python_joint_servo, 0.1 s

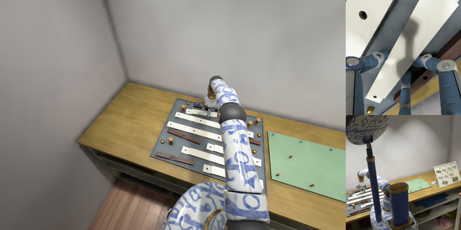R joints -15 74 -2 39 1 67 6, 685 161 23, 0 0 -100, 99 14 0, 37, tips 0 -35 146, 16 16 143, -16 16 143. Torso joints 574. Base. Camera 12 176 773, 60 21 -78, 33 -94 0
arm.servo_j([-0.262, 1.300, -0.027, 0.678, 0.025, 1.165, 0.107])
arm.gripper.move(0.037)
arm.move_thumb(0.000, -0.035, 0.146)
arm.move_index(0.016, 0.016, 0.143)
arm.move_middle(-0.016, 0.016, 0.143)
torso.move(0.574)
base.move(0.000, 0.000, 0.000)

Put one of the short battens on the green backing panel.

arm.servo_j([-0.260, 1.281, -0.027, 0.687, 0.025, 1.173, 0.106])
arm.gripper.move(0.022)
arm.move_thumb(0.000, -0.015, 0.140)
arm.move_index(0.007, 0.004, 0.138)
arm.move_middle(-0.009, 0.004, 0.138)
